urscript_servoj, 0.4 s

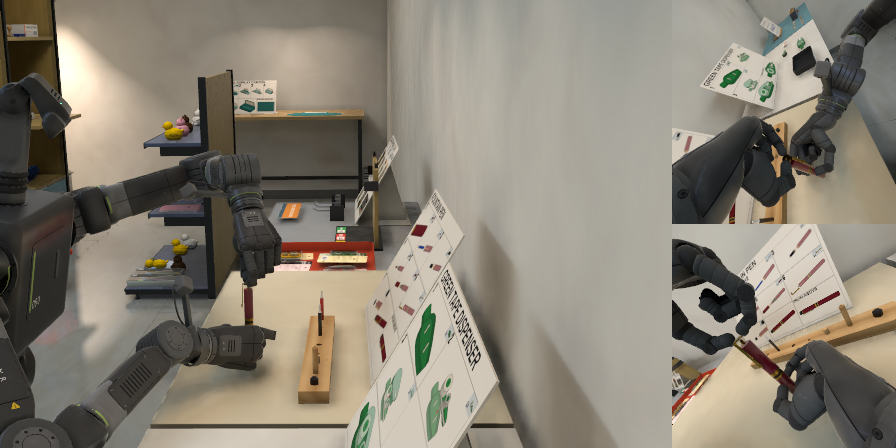R joints 51 42 -60 125 -160 35 -62, 471 27 50, 5 95 -29, 100 -6 -3, 2, tips 17 34 106, 19 58 107, 7 45 63, -10 43 56, -22 41 51. L joints 113 36 -86 106 102 -58 2, 476 14 145, 2 -5 -100, -36 93 -5, 2, tips 18 -33 107, 19 -56 108, 6 -45 67, -10 -41 59, -21 -41 54. Torso joints 175. Base. Camera 673 -1421 582, -3 98 -22, 100 3 -1
servoj([0.8833, 0.7264, -1.0426, 2.1775, -2.7910, 0.6108, -1.0807]) # right
rq_move(249) # right
set_thumb([0.017, 0.034, 0.106]) # right
set_index([0.019, 0.058, 0.107]) # right
set_middle([0.007, 0.045, 0.063]) # right
set_ring([-0.010, 0.043, 0.056]) # right
set_little([-0.022, 0.041, 0.051]) # right
servoj([1.9671, 0.6342, -1.4995, 1.8433, 1.7716, -1.0170, 0.0331]) # left
rq_move(249) # left
set_thumb([0.018, -0.033, 0.107]) # left
set_index([0.019, -0.056, 0.108]) # left
set_middle([0.006, -0.045, 0.067]) # left
set_ring([-0.010, -0.041, 0.059]) # left
set_little([-0.021, -0.041, 0.054]) # left
set_torso([0.175])
set_base([0.000, 0.000, 0.0000])

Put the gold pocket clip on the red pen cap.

servoj([0.8792, 0.7254, -1.0445, 2.1741, -2.7919, 0.6108, -1.0803]) # right
rq_move(255) # right
set_thumb([0.019, 0.054, 0.096]) # right
set_index([0.023, 0.039, 0.094]) # right
set_ring([-0.011, 0.042, 0.056]) # right
set_little([-0.021, 0.041, 0.051]) # right
servoj([1.9577, 0.6339, -1.5036, 1.8450, 1.7618, -1.0095, 0.0330]) # left
rq_move(255) # left
set_thumb([0.018, -0.035, 0.105]) # left
set_index([0.020, -0.053, 0.106]) # left
set_ring([-0.010, -0.041, 0.060]) # left
set_little([-0.021, -0.040, 0.054]) # left
set_base([0.000, 0.000, 0.0001])
